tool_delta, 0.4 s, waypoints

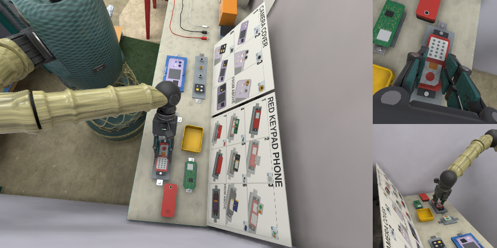R -33 685 163, -6 81 -59, -100 0 9, 33. Camera 738, 7 93 37, 100 -8 0

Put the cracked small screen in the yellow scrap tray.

R506501492500500500496
